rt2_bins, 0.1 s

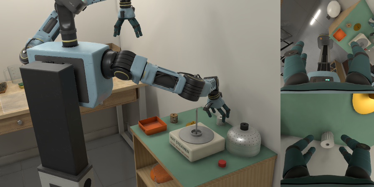R 535 -519 61, 31 -14 -94, 40 92 0, 67, tips 19 -41 131, 19 42 131, -19 41 131, -19 -42 131. L 472 -46 496, 0 0 -100, 0 -100 0, 112, tips 19 66 131, 19 -66 131, -19 -66 131, -19 66 131. Base. Camera -893 -774 813, 82 41 -39, 42 -91 -6

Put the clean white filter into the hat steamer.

0 129 128 121 128 128 128 153 128 131 128 128 126 128 128 126 128 128 130 128 128 128 128 128 128 128 0 128 128 128 128 128 128 128 128 128 128 128 128 128 128 128
